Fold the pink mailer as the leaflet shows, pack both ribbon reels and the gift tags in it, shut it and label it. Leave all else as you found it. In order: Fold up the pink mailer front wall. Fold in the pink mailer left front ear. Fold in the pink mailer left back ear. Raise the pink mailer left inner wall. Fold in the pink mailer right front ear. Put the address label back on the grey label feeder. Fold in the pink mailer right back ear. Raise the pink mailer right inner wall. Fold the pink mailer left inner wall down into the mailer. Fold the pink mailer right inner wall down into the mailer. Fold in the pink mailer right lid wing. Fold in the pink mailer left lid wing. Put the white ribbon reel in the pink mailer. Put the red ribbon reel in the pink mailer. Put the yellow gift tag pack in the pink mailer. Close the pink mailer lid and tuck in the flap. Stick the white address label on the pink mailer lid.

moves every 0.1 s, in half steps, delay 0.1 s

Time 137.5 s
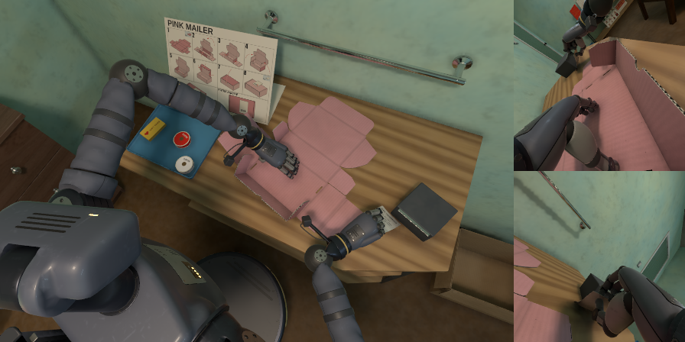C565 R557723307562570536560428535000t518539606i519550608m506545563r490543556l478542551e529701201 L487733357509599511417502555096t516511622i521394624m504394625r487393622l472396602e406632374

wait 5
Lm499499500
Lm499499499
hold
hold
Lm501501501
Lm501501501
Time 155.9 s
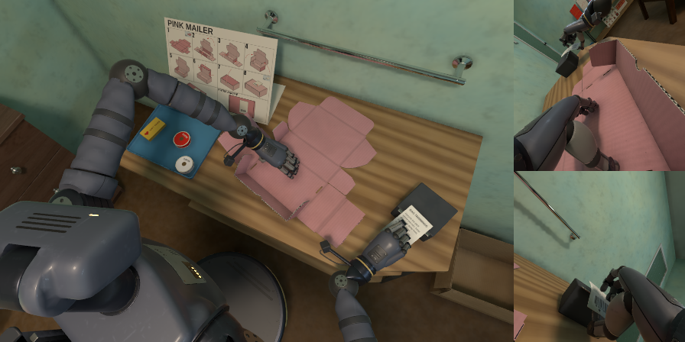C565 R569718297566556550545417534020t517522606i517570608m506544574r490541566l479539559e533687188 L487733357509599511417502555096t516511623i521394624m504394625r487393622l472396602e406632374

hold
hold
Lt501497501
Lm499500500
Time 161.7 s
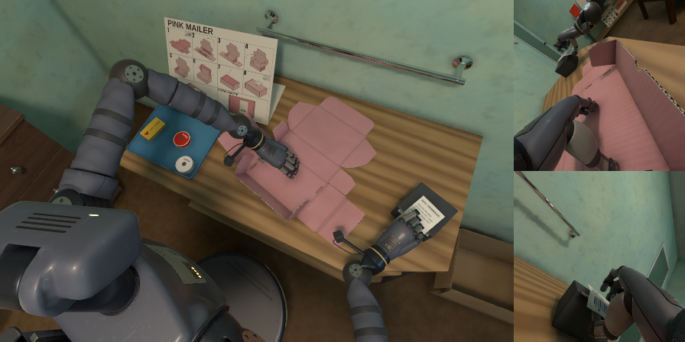C565 R578717303566556550545417534020t517521607i517570608m506544574r490541566l479539559e535690193 L487733357509599511417501555096t516510622i521394624m504394625r487393622l472396602e406632374

Rt500501499
hold
hold
Lm500501500
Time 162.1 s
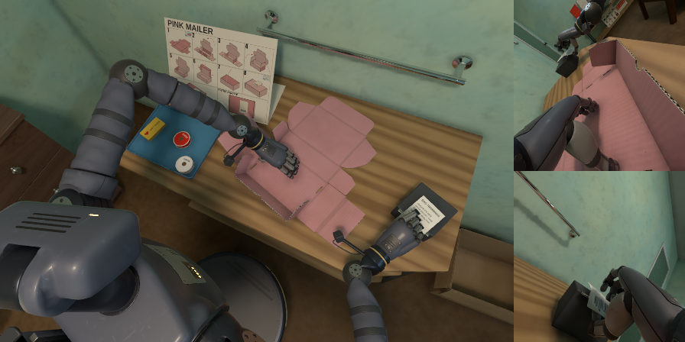C565 R578717303566556550545417534019t517522606i517570608m506544574r490541566l479539559e535690193 L487733357509599511417502555096t516510622i521394624m504394626r487393622l472396602e406633374

hold
hold
hold
hold
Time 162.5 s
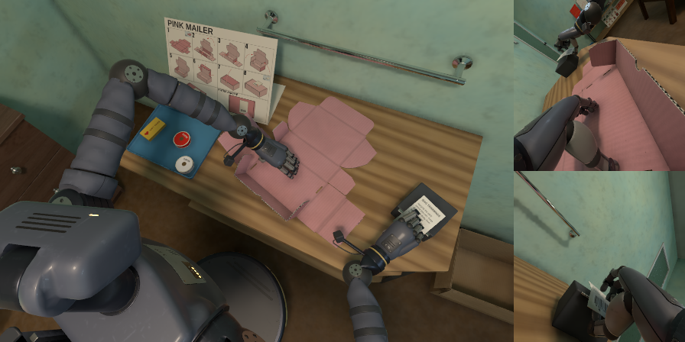C565 R578717303566556550545417534019t517522606i517570608m506544574r490541566l479539559e535690193 L487733357509599511417502555096t516510622i521394624m504394625r487393622l472396602e406632374

hold
hold
Rt500499500
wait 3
Lt500497501
Rt500500501
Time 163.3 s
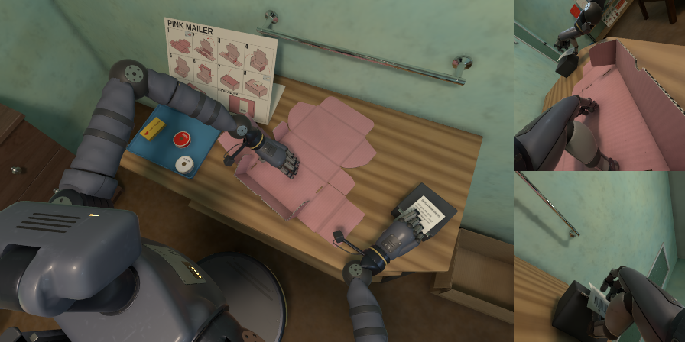C565 R578717303566556550545417534020t517521606i517570608m506544574r490541566l479539559e535690193 L487733357509599511417502555096t516511622i521394624m504394625r487393622l472396602e406632374

hold
hold
Rt500501500
hold
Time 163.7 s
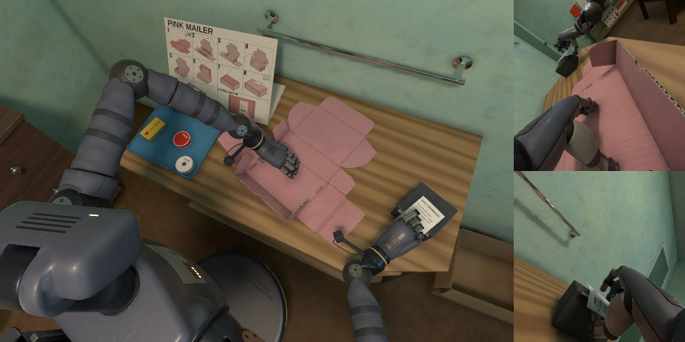C565 R578717303566556550545417534020t517521607i517570608m506544574r490541566l479539559e535690193 L487733357509599511416502555096t516511622i521394624m504394625r487393622l472396602e406632374

hold
Rt500500499
hold
Lm500500501
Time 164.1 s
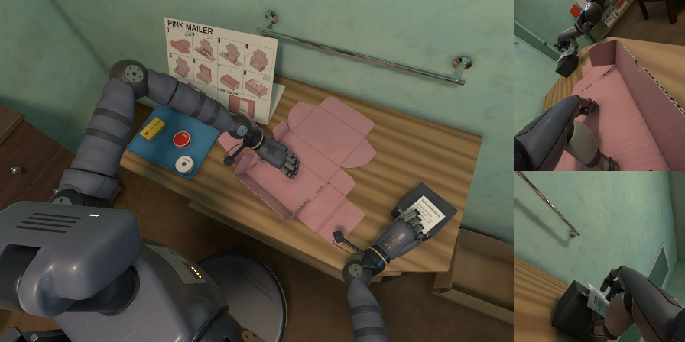C565 R578717303566556550545417534020t517522606i517570608m506544574r490541566l479539559e535690193 L487733357509599511416502555096t516511622i521394624m504394625r487393622l472396602e406632374

hold
hold
hold
Lm500500499
hold
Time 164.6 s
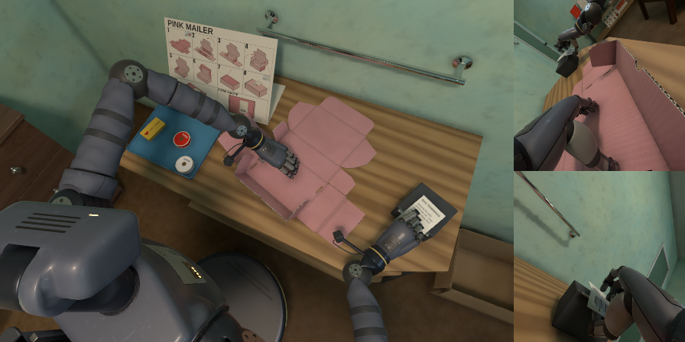C565 R578717303566556550545417534020t517522606i517570608m506544574r490541566l479539559e535690193 L487733357509599511417502555096t516511623i521394624m504394626r487393622l472396602e406633374

hold
hold
Rt500500501
hold
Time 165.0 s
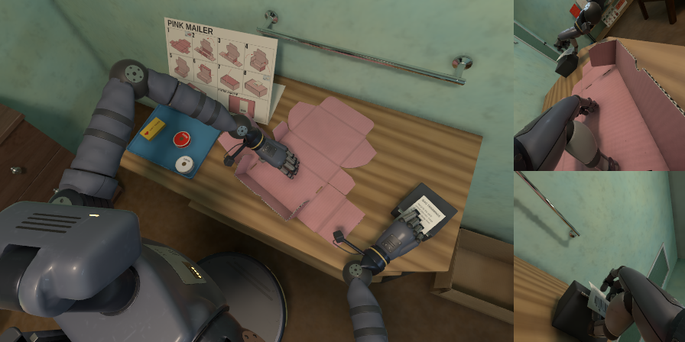C565 R578717303566556550545417534020t517522606i517570608m506544574r490541566l479539559e535690193 L487733357509599511416501555096t516510623i521394624m504394625r487393622l472396602e407632374

hold
Lm501499501
hold
hold
